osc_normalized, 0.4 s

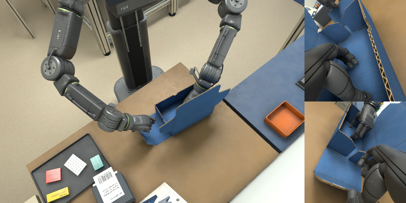R 537 -199 65, 3 7 -100, 20 98 7, 30, tips 8 10 90, 13 68 92, 5 37 63, -8 34 55, -18 33 50. L 530 23 14, 1 0 -100, -34 94 -1, 57, tips 12 -1 104, 19 -71 105, 5 -70 104, -8 -34 54, -18 -33 49. Base. Camera 892 -281 938, -45 17 -88, 45 89 -6

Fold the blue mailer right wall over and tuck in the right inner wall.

[0.002, -0.001, -0.002, 0.000, 0.000, 0.000, 0.25, 0.029, -0.002, -0.001, 0.000, 0.000, 0.000, 0.000, 0.000, 0.000, 0.000, 0.000, 0.000, 0.000, 0.000, 0.000, 0.000, 0.000, 0.000, 0.000, 0.000, 0.000, -0.32, 0.000, 0.000, 0.000, 0.000, 0.000, 0.000, 0.000, 0.000, 0.000, 0.000, 0.000, 0.000, 0.000, 0.000, 0.000, 0.000, 0.000, 0.000]
